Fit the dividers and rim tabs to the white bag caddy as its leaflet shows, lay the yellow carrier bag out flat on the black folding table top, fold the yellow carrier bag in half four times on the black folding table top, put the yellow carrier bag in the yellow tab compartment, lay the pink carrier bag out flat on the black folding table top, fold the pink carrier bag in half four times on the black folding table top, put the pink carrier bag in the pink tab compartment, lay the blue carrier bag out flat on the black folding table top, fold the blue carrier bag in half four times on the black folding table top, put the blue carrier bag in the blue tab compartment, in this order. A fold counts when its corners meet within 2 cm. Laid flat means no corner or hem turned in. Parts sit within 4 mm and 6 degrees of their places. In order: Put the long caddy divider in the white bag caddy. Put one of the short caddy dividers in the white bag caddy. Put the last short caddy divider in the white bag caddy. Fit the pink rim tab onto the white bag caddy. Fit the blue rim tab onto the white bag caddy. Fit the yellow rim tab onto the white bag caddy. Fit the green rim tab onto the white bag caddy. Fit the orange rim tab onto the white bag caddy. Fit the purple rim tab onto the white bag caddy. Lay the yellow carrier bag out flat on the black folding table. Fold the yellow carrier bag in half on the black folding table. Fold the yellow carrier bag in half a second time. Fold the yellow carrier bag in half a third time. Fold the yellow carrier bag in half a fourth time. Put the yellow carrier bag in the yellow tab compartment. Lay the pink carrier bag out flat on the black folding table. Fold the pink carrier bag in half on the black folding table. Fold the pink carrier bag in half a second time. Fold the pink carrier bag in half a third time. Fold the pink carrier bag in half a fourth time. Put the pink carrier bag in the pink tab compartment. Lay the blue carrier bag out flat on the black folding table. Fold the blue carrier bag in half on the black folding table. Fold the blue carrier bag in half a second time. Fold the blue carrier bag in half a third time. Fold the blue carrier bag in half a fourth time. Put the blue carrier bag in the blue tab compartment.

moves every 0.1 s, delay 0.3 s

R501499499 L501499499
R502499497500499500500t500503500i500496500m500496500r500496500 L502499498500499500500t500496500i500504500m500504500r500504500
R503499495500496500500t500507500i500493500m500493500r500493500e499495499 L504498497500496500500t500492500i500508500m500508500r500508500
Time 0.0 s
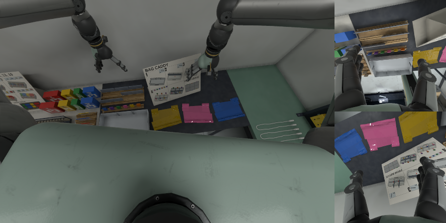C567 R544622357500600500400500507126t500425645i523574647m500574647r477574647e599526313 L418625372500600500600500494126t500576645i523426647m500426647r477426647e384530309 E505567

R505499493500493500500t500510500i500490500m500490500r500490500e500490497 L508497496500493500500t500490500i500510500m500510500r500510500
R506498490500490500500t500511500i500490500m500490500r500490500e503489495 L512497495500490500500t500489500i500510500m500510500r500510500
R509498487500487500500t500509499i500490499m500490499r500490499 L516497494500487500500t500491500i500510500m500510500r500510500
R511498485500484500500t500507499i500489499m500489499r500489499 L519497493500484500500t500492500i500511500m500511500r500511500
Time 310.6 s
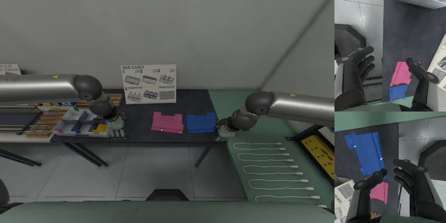C548 R566634333499595531502531405014t500484645i523515647m500515647r477515647e632545285 L440626333500598521498479598074t500547645i523455646m500455647r477455647e376534292 E500549

R486502508501500500500 L503501497501500499500
R477504515 L505502496
R470506520502501500500 L506503495501500499500
R464507524 L507504495502501498500
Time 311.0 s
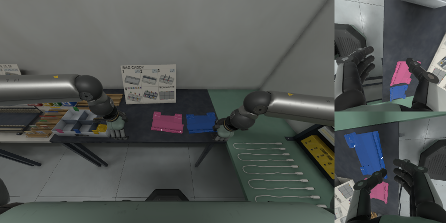C548 R564634334499595531502531405014t500484645i523515647m500515647r477515647e631545286 L441626333500598521498479598074t500547645i523455646m500455647r477455647e376534292 E500549

R461507526502501500500 L508504494502501498500
R460507526503501499500e459500536 L510504492502500498500
R460507526503501499500 L512504492502500498500
R460507527503501500500 L513505491502501498500
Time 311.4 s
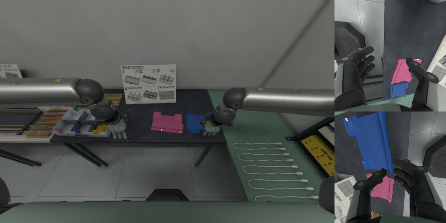C548 R550637343499594533501533406014t500484645i523515647m500515647r477515647e620546300 L444628331502597523498477597074t500547645i523455646m500455647r477455647e376535292 E500549

R460507526 L513506490503501498500
R461507526503501500500 L514506491503501498500
R460508527 L515506491503501497500
R460508527503500500500 L514506491503501497500
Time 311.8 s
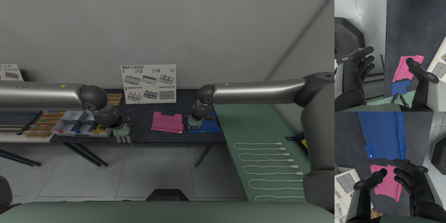C548 R533641355500593536500536407014t500484645i523515647m500515647r477515647e601547314 L450630328505596526498474597074t500547645i523455646m500455647r477455647e378536294 E500549

R460507527503501500500 L513505491502501498500
R461507526503501500500 L511505492502500498500
R462508526e456507508 L511504492502500498500
R470515525502500500500 L510503493502501498500
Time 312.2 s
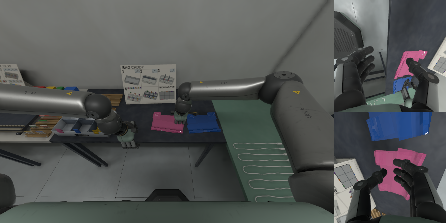C548 R515645367501592539499539408014t500484645i523515647m500515647r477515647e582551322 L456633324509595530499470595074t500547645i523455646m500455647r477455647e381539297 E500549

R480522524503500500500 L509503494
R491524518 L507503495501500499500e504502504
R499521511 L507502496501500499500e503501503
R502516504 L506501496e502500502
